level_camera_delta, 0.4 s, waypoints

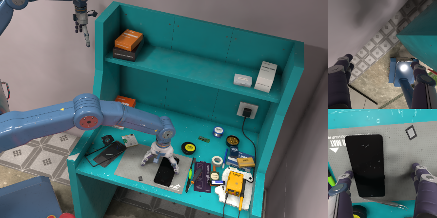R 86 1200 953, 0 100 0, -96 0 29, 126, tips 0 -76 145, 12 74 147, -12 74 147. L -335 999 1614, 0 100 0, 47 -1 -88, 126, tips 0 75 145, 12 -74 147, -12 -74 147. Camera 1218, 6 67 74, 100 -8 0

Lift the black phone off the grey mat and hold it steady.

R490500503500500500500t500501500 L500500500
